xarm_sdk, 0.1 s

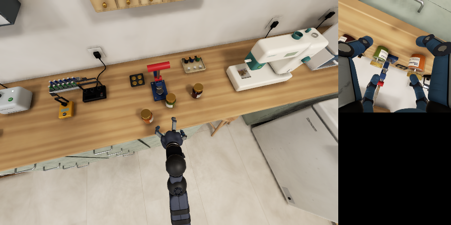R 402 -54 1012, 67 -9 -74, 35 92 20, 112, tips 0 -64 146, 64 0 146, 0 64 146, -64 0 146. Base. Head -13 68. Camera 255 -13 1654, 36 -9 -93, -23 -97 0
arm.set_servo_cartesian([401.8, -53.8, 1012.0, 164.7, 39.9, 149.3])
arm.set_gripper_position(635)
arm.move_thumb(0.0, -64.3, 146.2)
arm.move_index(63.8, 0.0, 146.5)
arm.move_middle(0.1, 63.8, 146.5)
arm.move_ring(-63.8, 0.0, 146.5)
base.move(0.0, 0.0, 0.0)
head.move(-13.4, 68.4)

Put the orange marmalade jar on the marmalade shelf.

arm.set_servo_cartesian([418.8, -15.8, 1011.9, 153.3, 41.3, 140.3])
arm.move_thumb(0.0, -63.6, 146.7)
arm.move_index(63.9, 0.0, 146.4)
arm.move_middle(0.1, 63.9, 146.4)
arm.move_ring(-64.0, 0.0, 146.4)
